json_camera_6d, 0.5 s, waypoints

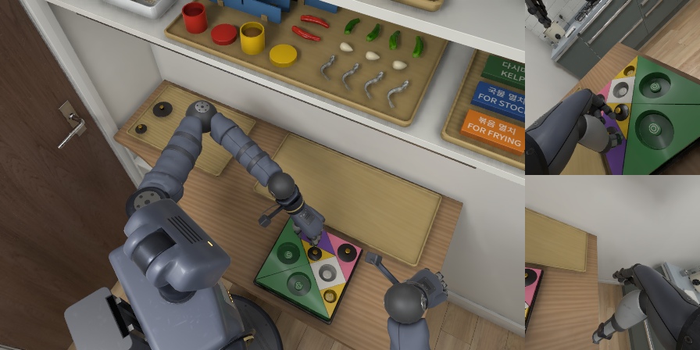R 350 276 948, 3 51 86, 84 -48 26, 96, tips 15 -12 123, 21 106 124, 4 106 125, -13 107 122, -28 104 102. L 131 192 1205, 3 51 86, -79 -51 33, 15, tips 15 -26 124, 15 -68 126, 6 -43 74, -10 -40 66, -21 -39 60. Base. Camera 2043, -3 -51 -86
{"right": {"position": [0.350, 0.276, 0.948], "rotation": [-0.548, -0.710, 0.442, 0.836, -0.485, 0.257], "gripper": 0.096, "thumb": [0.015, -0.012, 0.123], "index": [0.021, 0.106, 0.124], "middle": [0.004, 0.106, 0.125], "ring": [-0.013, 0.107, 0.122], "little": [-0.028, 0.104, 0.102]}, "left": {"position": [0.131, 0.192, 1.205], "rotation": [-0.609, 0.692, -0.388, -0.792, -0.512, 0.332], "gripper": 0.015, "thumb": [0.015, -0.026, 0.124], "index": [0.015, -0.068, 0.126], "middle": [0.006, -0.043, 0.074], "ring": [-0.010, -0.040, 0.066], "little": [-0.021, -0.039, 0.060]}, "base": [0.000, 0.000, 0.000]}

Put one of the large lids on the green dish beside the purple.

{"right": {"position": [0.349, 0.275, 0.948], "rotation": [-0.548, -0.709, 0.444, 0.836, -0.485, 0.257], "gripper": 0.096, "thumb": [0.015, -0.012, 0.123], "index": [0.021, 0.106, 0.124], "middle": [0.004, 0.106, 0.125], "ring": [-0.013, 0.107, 0.122], "little": [-0.028, 0.104, 0.102]}, "left": {"position": [0.009, 0.072, 1.270], "rotation": [-0.647, 0.666, -0.372, -0.762, -0.543, 0.354], "gripper": 0.014, "thumb": [0.015, -0.026, 0.124], "index": [0.015, -0.067, 0.126], "middle": [0.006, -0.043, 0.074], "ring": [-0.010, -0.040, 0.065], "little": [-0.021, -0.039, 0.059]}, "base": [0.000, 0.000, 0.000]}
